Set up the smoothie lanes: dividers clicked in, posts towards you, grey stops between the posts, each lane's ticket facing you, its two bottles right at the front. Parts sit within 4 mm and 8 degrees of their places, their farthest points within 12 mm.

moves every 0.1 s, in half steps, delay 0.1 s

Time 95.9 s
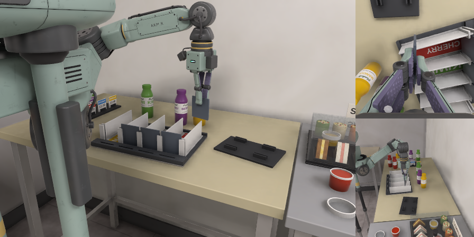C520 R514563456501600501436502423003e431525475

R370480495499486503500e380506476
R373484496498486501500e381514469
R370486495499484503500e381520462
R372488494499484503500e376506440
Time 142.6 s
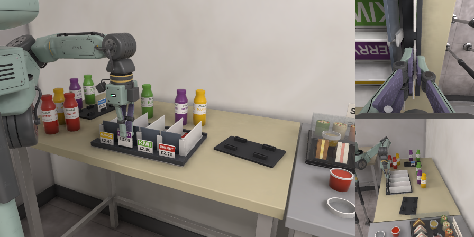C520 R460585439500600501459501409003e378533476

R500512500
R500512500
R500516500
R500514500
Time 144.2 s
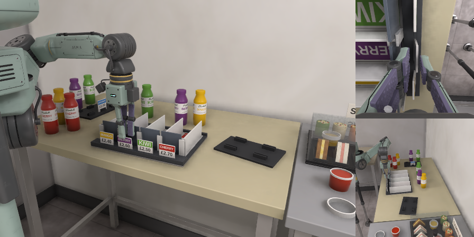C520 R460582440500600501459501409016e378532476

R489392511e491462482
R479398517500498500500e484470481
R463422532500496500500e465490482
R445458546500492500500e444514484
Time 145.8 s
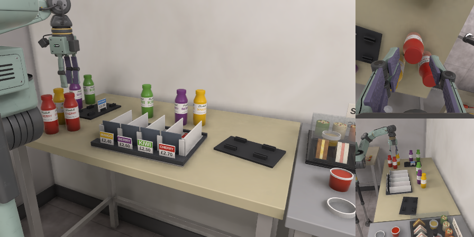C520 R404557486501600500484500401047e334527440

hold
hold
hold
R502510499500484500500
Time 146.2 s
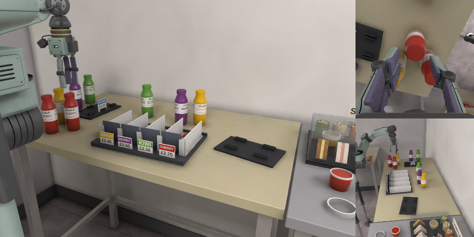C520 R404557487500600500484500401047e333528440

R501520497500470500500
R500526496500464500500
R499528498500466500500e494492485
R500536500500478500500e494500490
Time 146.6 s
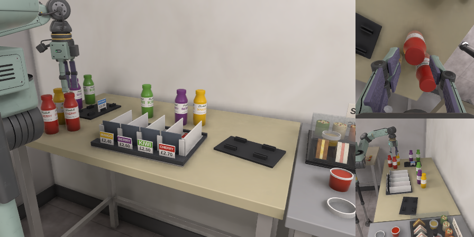C520 R404561486500600500504500400047e332527438

R500540500500492500483
R500528500
hold
hold
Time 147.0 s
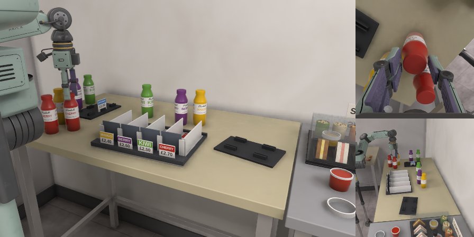C520 R404568486500600500510500401039e331529437

hold
hold
R500500500500500500493
R500500500500500500504
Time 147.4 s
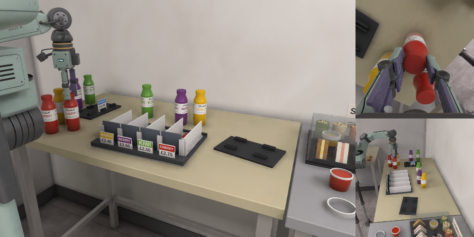C520 R404568486500600500510500401034e331529437

R500496500
R506476500500498500500
R519452499500494500500
R547436494500486500500e537470532
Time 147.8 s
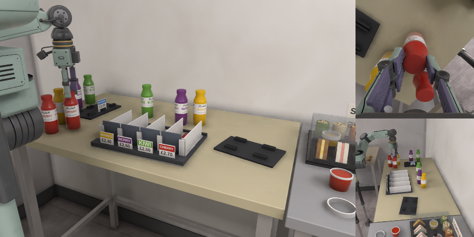C520 R405565486500600500511500401034e332528437

R580430489500480500500e555472555
R604438484500474500500e571472568
R616448477500468500500e582478575
R617458470500466500500e584466559
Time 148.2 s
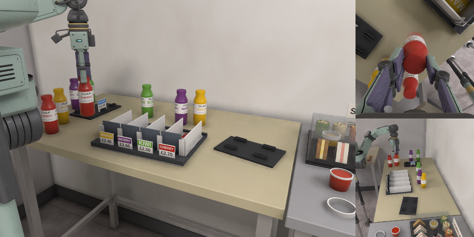C520 R425550483500600500531500405034e347520451

R619464464500464500500e588460546
R621468457502462499500e595470548
R617474452501464497500e598486551
R614476447499464498500e601492547
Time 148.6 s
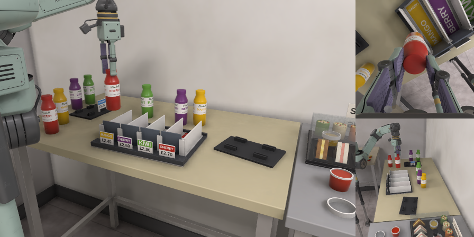C520 R448544475499600500552501414034e362514459

R613478439499464498500e610494542
R608480432499464498500e613498534
R607480428499462498500e616500526
R603486424500462500500e613492512
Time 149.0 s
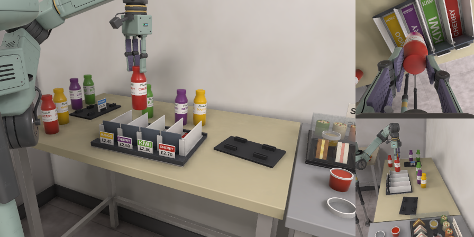C520 R471539462500600500572500431034e385513468

R601494418502464499500e612494504
R590516418501466497500e601506504
R576538426499470498500e585520507
R553562444499478498500e558526509
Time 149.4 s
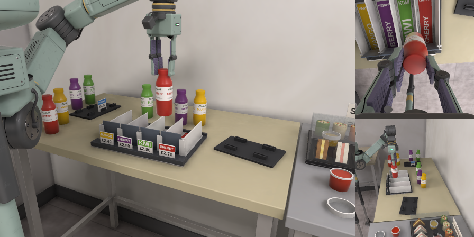C520 R491540445500600500587500451034e409512470

R530570468499488498500e526524511
R512562487499494498500
R503544497
R500522500
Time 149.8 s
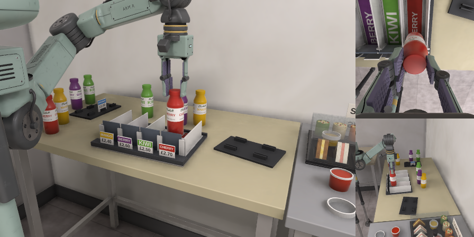C520 R497554439500600500591500459034e417518472

hold
R498500501
hold
hold
hold
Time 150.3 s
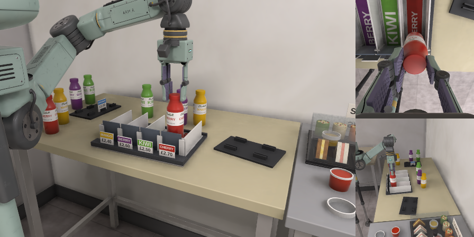C520 R497555439500600500591500459034e417518472

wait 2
R501518502499498503500
R503538503
R503544501
R500536500
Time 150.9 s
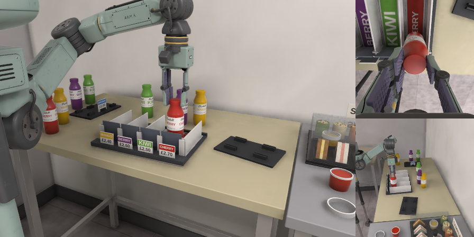C520 R498562439499600500591501460034e417521474

R500524500
R500516500
hold
hold
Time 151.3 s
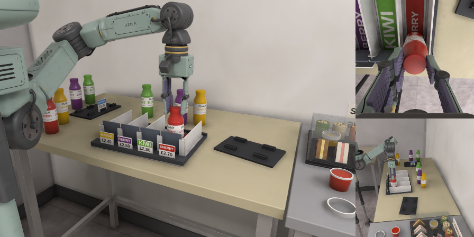C520 R498565439499600500591500460034e417523475

hold
R500502500500500500513
hold
hold
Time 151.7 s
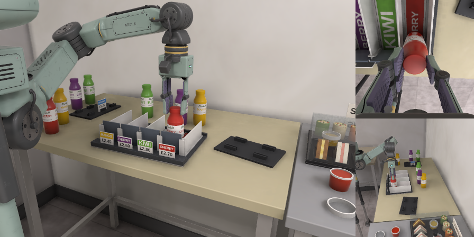C520 R498565439500600500591500460039e417523475

hold
hold
hold
R500498500
R498480501e497486493
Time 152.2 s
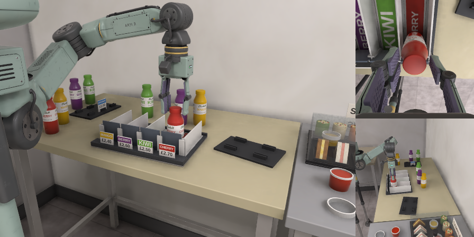C520 R498565439500600500591500460047e417523475

R494458502e494478490
R474450511e475480493
R449456519
R418466531
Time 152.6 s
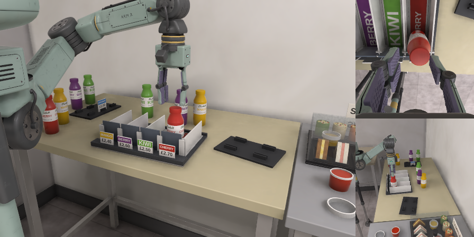C520 R492557441500600500591500460047e411519474

R397476538
R382486544e386524507
R380492545e382530501
R380496545e376526488
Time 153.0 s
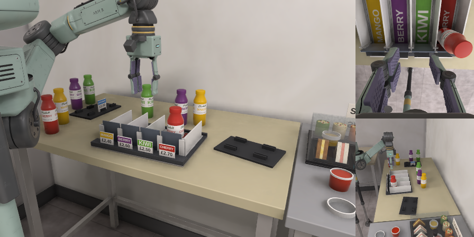C520 R469553450501600500591499460047e388524475

R380500545e371514468
R380502545e365502449
R378502545e365494430
R378502545e375506426
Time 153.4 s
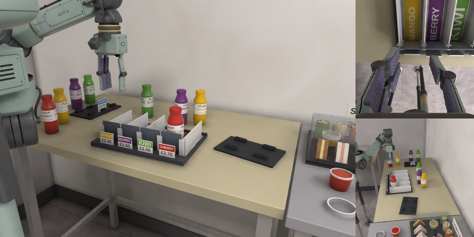C520 R444553459500600500591500460047e360526465

R378504545e386508417
R382506544e397502406
R380506545501502502500e408494395
R380506545e421494396
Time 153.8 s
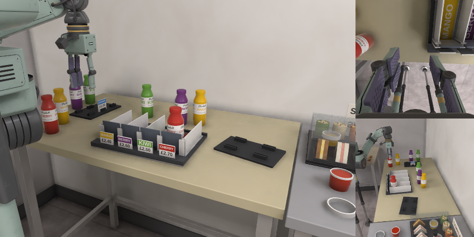C520 R422554467500600500591499459047e343527451

R382506544e438500406
R386508542e452500414
R397510540e464502428
R418512531e476506452
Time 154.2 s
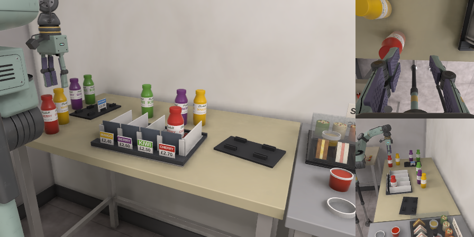C520 R395555477500600500591499459047e327528427

R444512523e485504467
R473508513e492498481
Re499494492
R500500500
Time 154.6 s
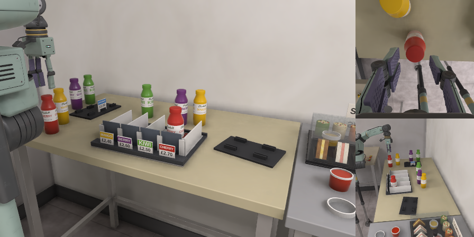C520 R387557480500600500591500459047e325528423

hold
R500500500
hold
R500504500
R499522498
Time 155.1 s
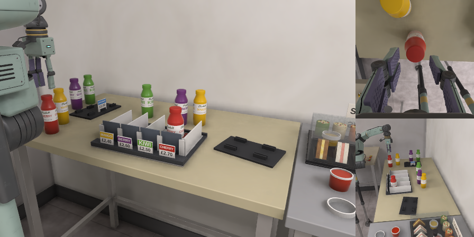C520 R387557480500600500591500459047e325528423

R498542496
R499550498
R500546500499498498482
R500526500
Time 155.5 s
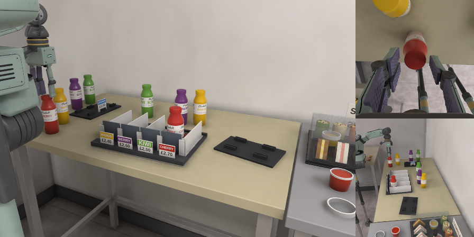C520 R387566480500600500591500459047e322533423

R499510498500500500500
R500500500
hold
hold
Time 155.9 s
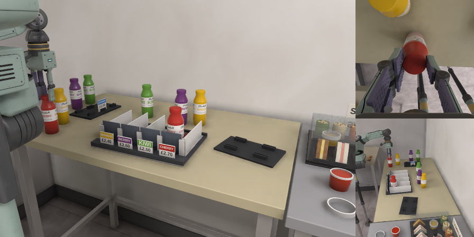C520 R387568479500600500591500459034e322534423

R500500500500500500493
R500500500500500500504
R503496501e501492497
R514482507e510480509
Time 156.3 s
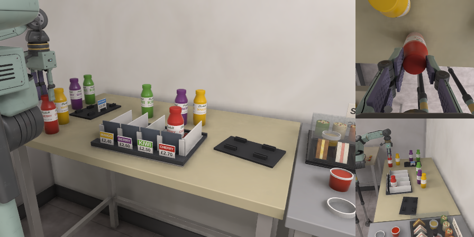C520 R387568480500600500591500459034e322534423

R531468513e521470526
R564460524e538458551
R592458534e557456576
R613458538e570468599
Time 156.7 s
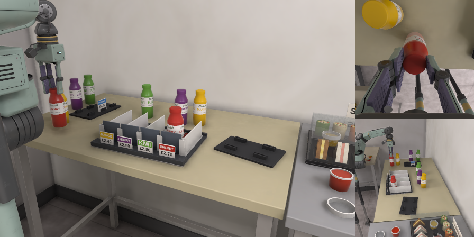C520 R396561483500600499591500459034e327528428

R622460535e580482606
R625462525e585484597
R628462517e595482589
R626464507e596472567
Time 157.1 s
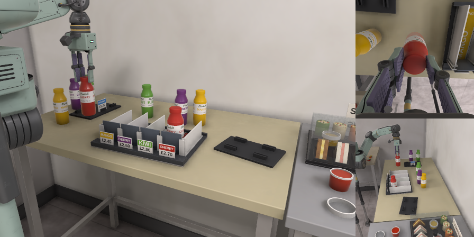C520 R422553490500600499591500459034e344522449

R627464498e600462550
R630464486e603460540
R628464476e605482546
R626468464e607488541
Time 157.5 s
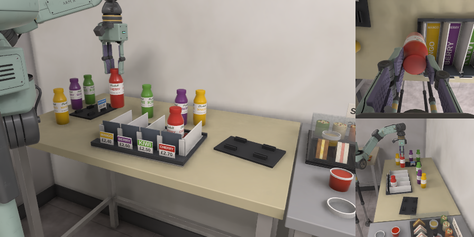C520 R449545488499600499591500459034e365515462

R617472454e606494532
R616474440e607494525
R610482431e600488511
R608490421e604498512
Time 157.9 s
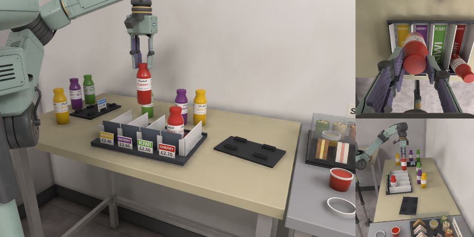C520 R474540478500600500591500459034e388513469

R602500417e600506507
R596518411
R585534411e587522506
R560552430e564534513
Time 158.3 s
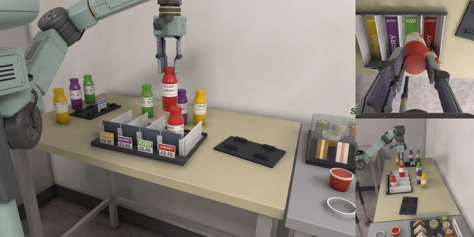C520 R495541460499600500591501459034e410513470

R541566451
R521560476
R505542491
R499522498
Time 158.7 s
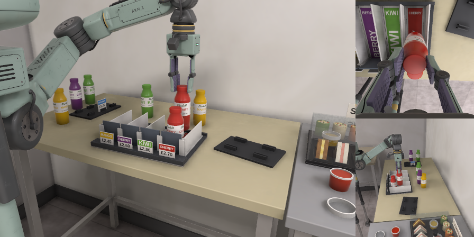C520 R503554451500600500591500459034e420520473

R498508501
hold
hold
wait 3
R501518502
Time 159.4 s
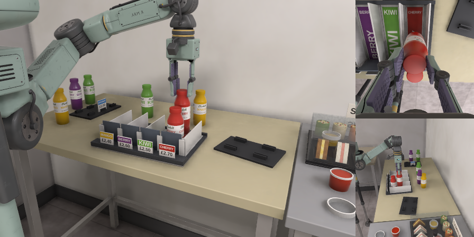C520 R503555451500600500591500459034e419521473

R502538504
R502544504501500502500
R500538500
R501524497e497506503
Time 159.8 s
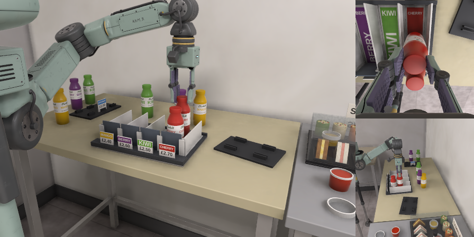C520 R503563452499600500591501459034e419525475

R500516500e496502502
hold
R500502500
hold
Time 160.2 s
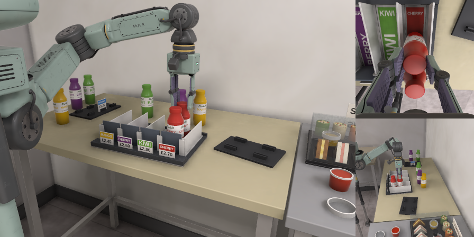C520 R503565451499600500591501459034e419525475

hold
R500500500
hold
hold
hold
R500500500500500500513
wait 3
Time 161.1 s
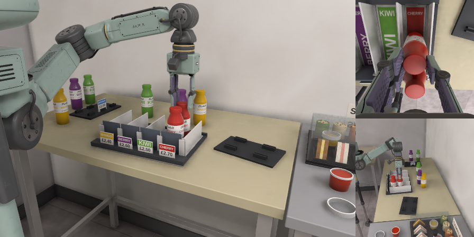C520 R503565451500600500591501459041e419525475

hold
hold
R500492500
R500476500
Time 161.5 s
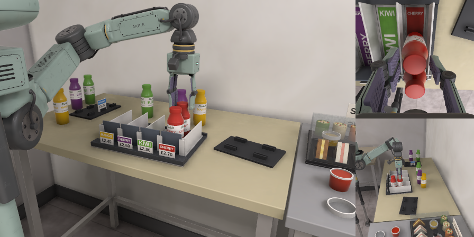C520 R503565451499600500591501459047e419525475

R497462508
R485462528
R473470556
R459480584e452504509
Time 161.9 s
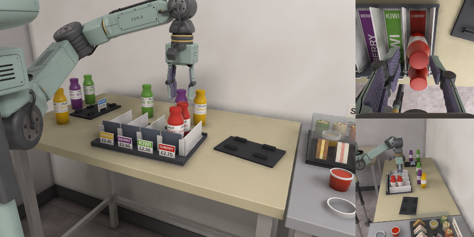C520 R501558455500600500591501459047e418523474

R450490605e442510511
R445494613e444514510
R444496616e450516510
R444496616e455514507
